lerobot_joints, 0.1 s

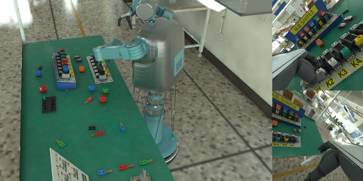R joints 62 74 -36 131 67 -87 49, 441 -320 1076, 0 0 -100, 100 0 0, 96, tips 15 -11 123, 21 104 124, 4 105 125. L joints 76 -3 -98 82 44 -108 134, 458 -2 843, -1 2 -100, -66 -75 -1, 27, tips 16 -26 125, 22 -67 126, 5 -67 125. Torso joints 309. Base. Camera -593 1570 1993, 35 -73 -59, -89 -45 3
{"right_j1.pos": 61.9, "right_j2.pos": 74.0, "right_j3.pos": -36.2, "right_j4.pos": 130.6, "right_j5.pos": 66.9, "right_j6.pos": -87.1, "right_j7.pos": 48.6, "right_grip.pos": 100, "right_thumb_x.pos": 15.3, "right_thumb_y.pos": -10.9, "right_thumb_z.pos": 123.4, "right_index_x.pos": 21.3, "right_index_y.pos": 104.2, "right_index_z.pos": 124.3, "right_middle_x.pos": 4.0, "right_middle_y.pos": 105.2, "right_middle_z.pos": 125.2, "left_j1.pos": 75.7, "left_j2.pos": -2.5, "left_j3.pos": -98.3, "left_j4.pos": 82.1, "left_j5.pos": 44.1, "left_j6.pos": -108.0, "left_j7.pos": 134.2, "left_grip.pos": 28, "left_thumb_x.pos": 15.6, "left_thumb_y.pos": -25.6, "left_thumb_z.pos": 124.5, "left_index_x.pos": 21.6, "left_index_y.pos": -67.4, "left_index_z.pos": 125.6, "left_middle_x.pos": 4.5, "left_middle_y.pos": -67.3, "left_middle_z.pos": 125.2, "t1.pos": 309.1, "forward.pos": 0.0, "left.pos": 0.0, "turn_left.pos": 0.0}

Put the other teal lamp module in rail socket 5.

{"right_j1.pos": 61.9, "right_j2.pos": 73.9, "right_j3.pos": -36.2, "right_j4.pos": 130.6, "right_j5.pos": 66.9, "right_j6.pos": -87.1, "right_j7.pos": 48.6, "right_grip.pos": 100, "right_thumb_x.pos": 14.7, "right_thumb_y.pos": -11.6, "right_thumb_z.pos": 123.2, "right_index_x.pos": 21.3, "right_index_y.pos": 104.3, "right_index_z.pos": 124.3, "right_middle_x.pos": 4.1, "right_middle_y.pos": 105.8, "right_middle_z.pos": 125.1, "left_j1.pos": 76.0, "left_j2.pos": -2.4, "left_j3.pos": -98.0, "left_j4.pos": 82.5, "left_j5.pos": 44.3, "left_j6.pos": -108.4, "left_j7.pos": 134.2, "left_grip.pos": 55, "left_thumb_x.pos": 15.6, "left_thumb_y.pos": -12.6, "left_thumb_z.pos": 124.5, "left_index_x.pos": 21.6, "left_index_y.pos": -81.4, "left_index_z.pos": 125.6, "left_middle_x.pos": 4.5, "left_middle_y.pos": -81.3, "left_middle_z.pos": 125.2, "t1.pos": 309.2, "forward.pos": 0.0, "left.pos": -0.2, "turn_left.pos": 0.0}
